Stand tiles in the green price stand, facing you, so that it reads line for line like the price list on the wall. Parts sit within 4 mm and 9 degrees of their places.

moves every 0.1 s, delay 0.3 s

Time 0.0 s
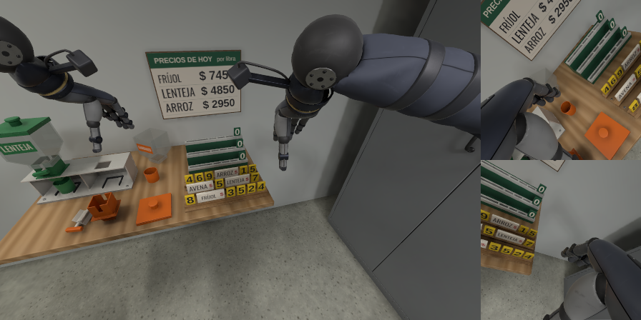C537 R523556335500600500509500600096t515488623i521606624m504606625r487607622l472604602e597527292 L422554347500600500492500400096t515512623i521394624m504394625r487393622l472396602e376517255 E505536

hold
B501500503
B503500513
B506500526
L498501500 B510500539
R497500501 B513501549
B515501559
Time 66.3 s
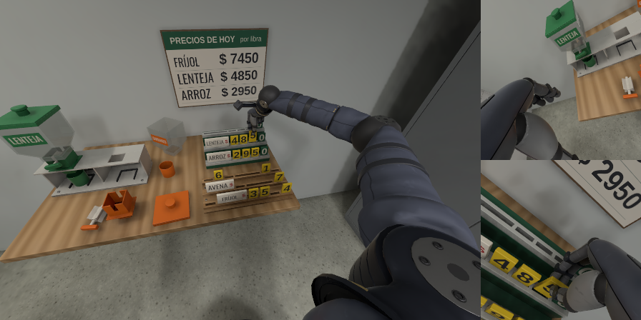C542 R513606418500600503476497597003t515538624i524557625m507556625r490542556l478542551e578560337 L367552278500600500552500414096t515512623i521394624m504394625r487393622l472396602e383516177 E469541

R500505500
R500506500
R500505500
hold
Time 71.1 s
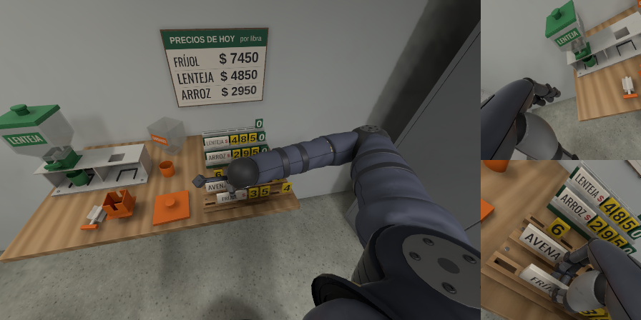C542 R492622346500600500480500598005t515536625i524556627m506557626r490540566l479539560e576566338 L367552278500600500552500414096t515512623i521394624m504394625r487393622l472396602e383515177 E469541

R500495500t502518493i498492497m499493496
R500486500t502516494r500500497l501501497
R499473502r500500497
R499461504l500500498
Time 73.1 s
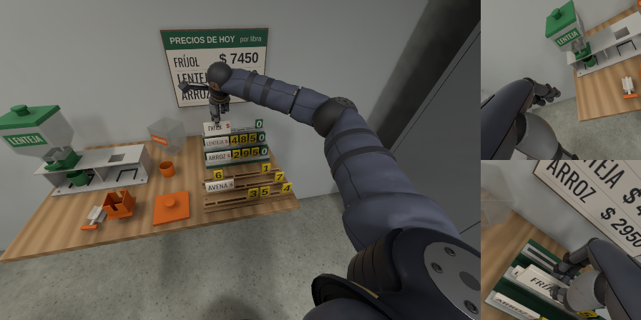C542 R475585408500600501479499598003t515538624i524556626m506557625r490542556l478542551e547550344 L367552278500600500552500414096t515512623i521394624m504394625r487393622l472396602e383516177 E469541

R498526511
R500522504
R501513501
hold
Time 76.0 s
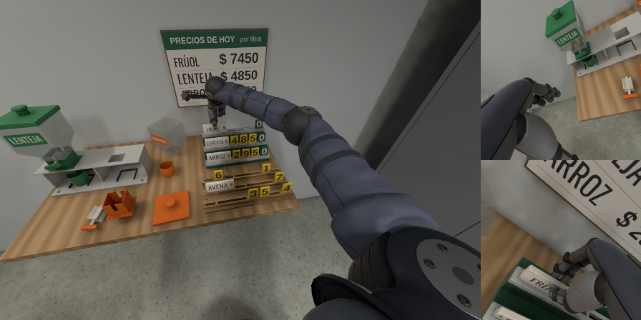C542 R471600422499600503482497598007t515536625i525558626m506558626r490542556l478542551e537557344 L367552278500600500552500414096t515512623i521394624m504394625r487393622l472396602e383516177 E469541

Rr500499506l500499503
Rr500499504l501499505
Rl500500503
R500495500r500500502l500500502
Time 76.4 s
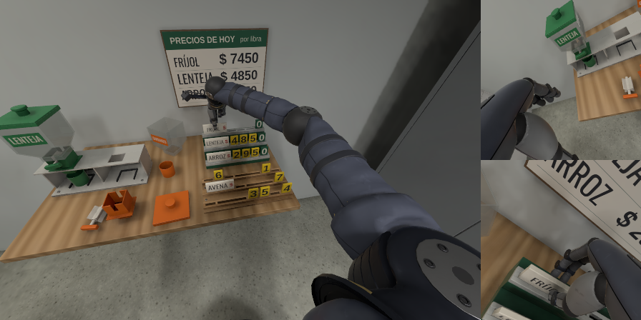C542 R471600422499600503482497598017t515531625i524563626m506563626r490540560l478541554e537557344 L367552278500600500552500414096t515512623i521394624m504394625r487393622l472396602e383516177 E469541

R500487500r500500502l500500502
R506480495r500500502
R517478486r500500502
R529485478r500500502l500499501
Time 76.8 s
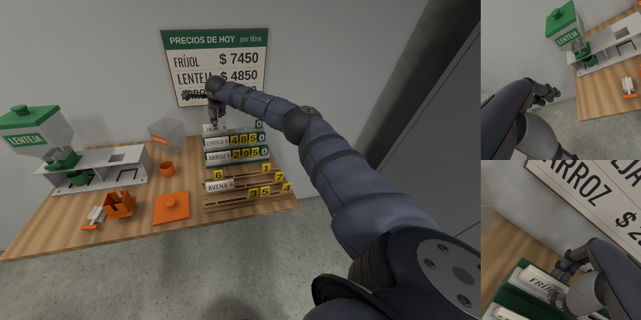C542 R471598422499600503482497598017t515531625i524563626m506563626r490540563l478540558e537556344 L367552278500600500552500414096t515512623i521394624m504394625r487393622l472396602e383516177 E469541

R538499472
R542510468l501499501
R542515467
R541515467498499500500
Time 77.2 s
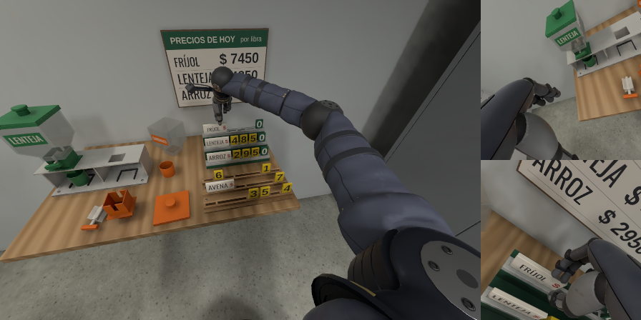C542 R481592414499600504482496598017t515531625i524563626m506563626r490540566l478539559e554554344 L367552278500600500552500414096t515512623i521394624m504394625r487393622l472396602e383516177 E469541

R541514467
R541514467
R541514467498500499500
R541514467
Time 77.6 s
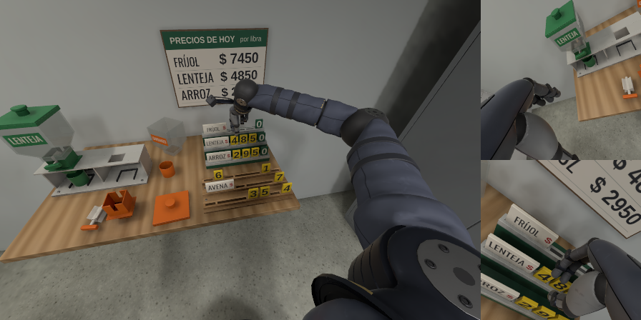C542 R501598398499600503481497598017t515531625i524563626m506563626r490540566l479539560e577557338 L367552278500600500552500414096t515512623i521394624m504394625r487393622l472396602e383516177 E469541

R542515467
R542514467499499500500
R541514466
R539516468
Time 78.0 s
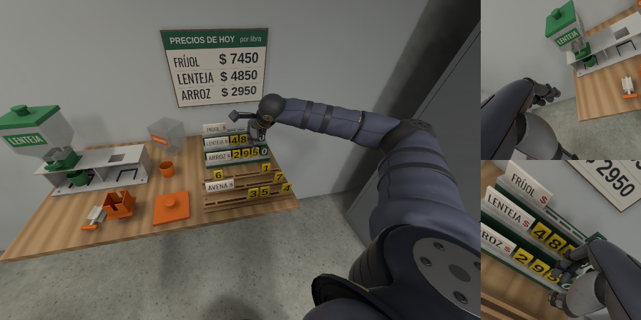C542 R516604386499600502481498598017t515531625i524563626m506563626r490540566l479539560e596558327 L367552278500600500552500414096t515512623i521394624m504394625r487393622l472396602e383516177 E469541

R535521472498500499500
R526526479
R515530488
R506527495
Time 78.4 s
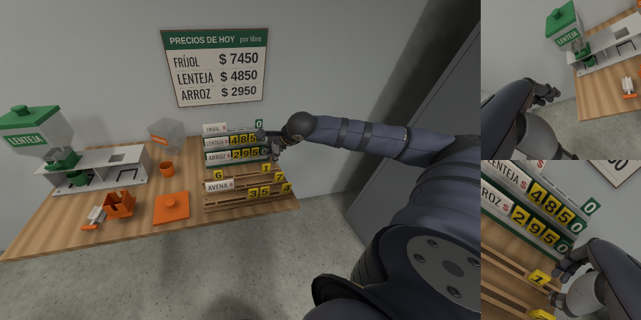C542 R533611373500600501480499598017t515531625i524563626m506563626r490540566l479539560e611558313 L367552278500600500552500414096t515512623i521394624m504394625r487393622l472396602e383516177 E469541

R502520499
R500512500
R500505500
R500501500500499500500
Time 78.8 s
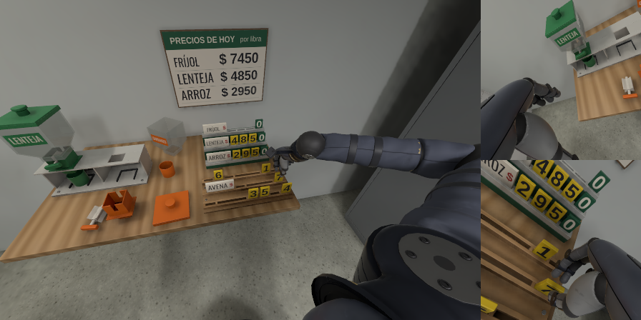C542 R537622370500600500480500598017t515531625i524563626m506563626r490540566l479539560e613558309 L367552278500600500552500414096t515512623i521394624m504394625r487393622l472396602e383516177 E469541

hold
hold
Rt500506500i500494500m500494500
hold
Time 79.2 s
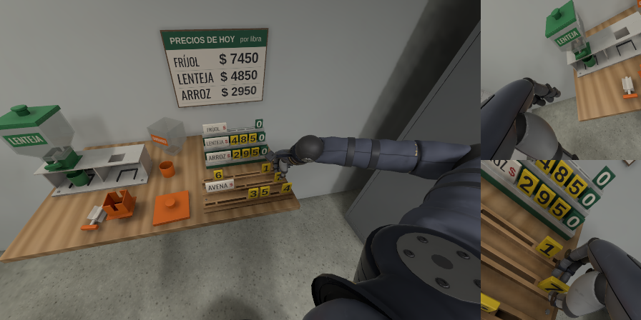C542 R537623370500600500479500598017t515531625i524563626m506563626r490540566l479539560e613558309 L367552278500600500552500414096t515512623i521394624m504394625r487393622l472396602e383516177 E469541

Rt500506500i500494500m500494500
Rt500506500i500494500m500494500
Rt500501499m500499499
Rt501508497i499496498m500497498l500500499
Rt502514495i498495497m500495497r500500497l500500497
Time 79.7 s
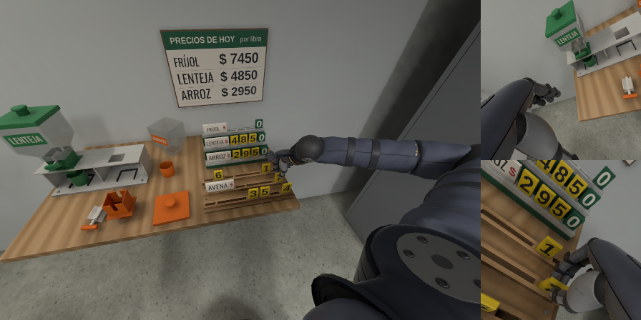C542 R537623370500600500479500598006t515536625i524557626m506557626r490540566l479539560e613558309 L367552278500600500552500414096t515512623i521394624m504394625r487393622l472396602e383516177 E469541

Rt502519493i498493496m500493496
R500495500t502517494r500500497l501500497
R500487500m499492496r500500497l501501497
R499476501
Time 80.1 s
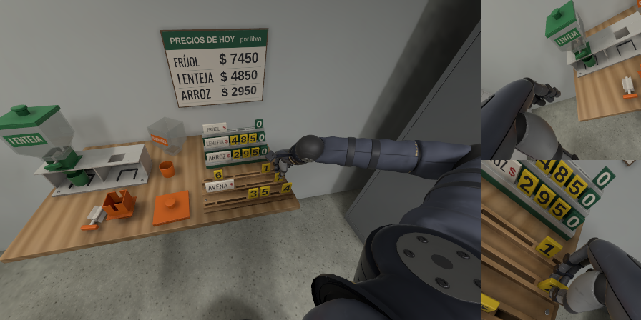C542 R537623370500600500479500598004t515537624i524556626m507556625r490540564l479539558e613558309 L367552278500600500552500414096t515512623i521394624m504394625r487393622l472396602e383516177 E469541

R498464502m499492497r500500497l500500498
R492458509r500500497l500500498
R484461519
R476469529500500500500r499501498l500501498
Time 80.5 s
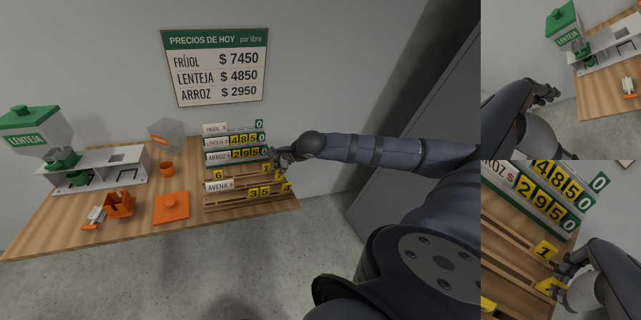C542 R537616370500600500479500598003t515538624i524556625m506556625r491540561l479540555e614558309 L367552278500600500552500414096t515512623i521394624m504394625r487393622l472396602e383516177 E469541

R470477535e470498534 Le500501500
R468482538501500500500e466495534
R468483539r500501499l500501499
R468484538
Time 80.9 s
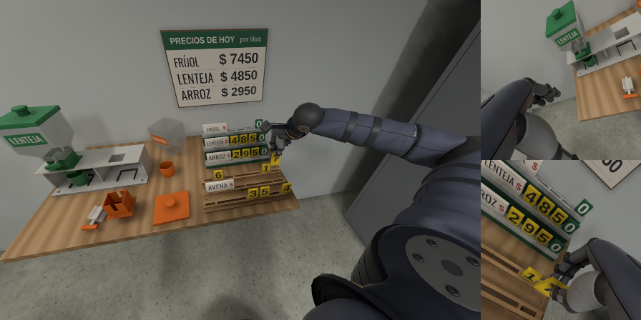C542 R529600379500600500479500598003t515538624i524556625m506556625r490540558l479540552e605557320 L367552278500600500552500414096t515512623i521394624m504394625r487393622l472396602e383516177 E469541

R468485538
R468485538r500502499
R468484538502500500500
R468484538
